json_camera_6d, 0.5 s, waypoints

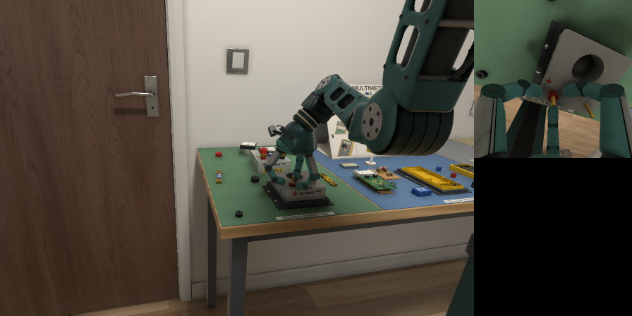R 140 68 703, -4 94 34, 100 1 9, 36, tips 0 -26 137, 22 13 137, -23 13 137. Base. Camera 352, 3 -94 -34
{"arm": {"position": [0.140, 0.068, 0.703], "rotation": [-0.079, -0.347, 0.935, 0.996, 0.006, 0.087], "gripper": 0.036, "thumb": [0.000, -0.026, 0.137], "index": [0.022, 0.013, 0.137], "middle": [-0.023, 0.013, 0.137]}, "base": [0.000, 0.000, 0.000]}

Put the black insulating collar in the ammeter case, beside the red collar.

{"arm": {"position": [0.108, 0.044, 0.683], "rotation": [-0.050, -0.552, 0.832, 0.991, 0.074, 0.109], "gripper": 0.036, "thumb": [0.000, -0.026, 0.137], "index": [0.023, 0.013, 0.136], "middle": [-0.022, 0.013, 0.137]}, "base": [0.000, 0.000, 0.000]}
